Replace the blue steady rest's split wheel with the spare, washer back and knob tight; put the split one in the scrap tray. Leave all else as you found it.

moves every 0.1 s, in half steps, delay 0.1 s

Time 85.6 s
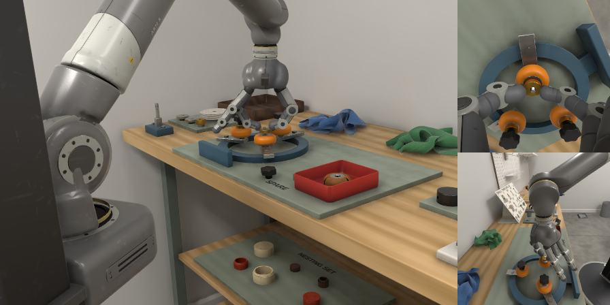C517 R516581556495600501401495512018t500477658i530617664m500518660r470612668e477480472

hold
hold
R500502500500498500500t500501500i500500499m500498499r500503498
Rt500500501m500499500r500500501
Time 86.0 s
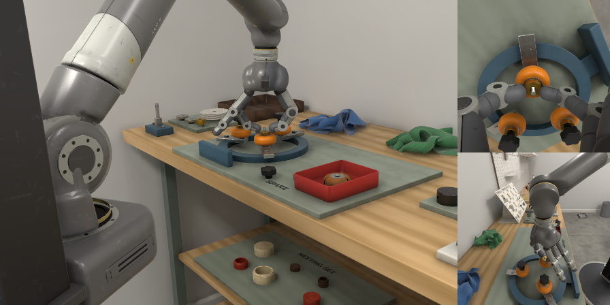C517 R516581556495600501401495512018t500477658i530616665m500518660r470612668e477480472

R500500500500498500500t500498500m500502500
Rt500497500m500503500
Rt500495500m500506500r500501499
Rt500493500m500509500r500507495
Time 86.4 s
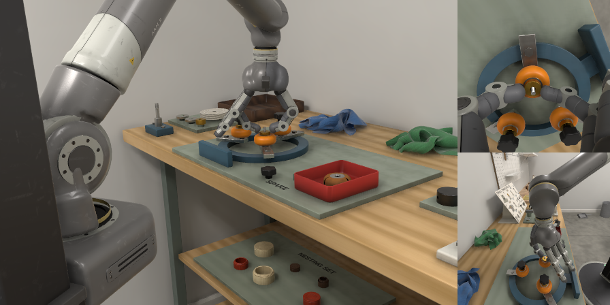C517 R516581556495600501401495510023t500475658i530611668m500521660r470612668e477480472

Ri500513490r500509493
R500498500i500511491r500510492
R500484500i500510492r500507494
R500466498500502500500i500508493
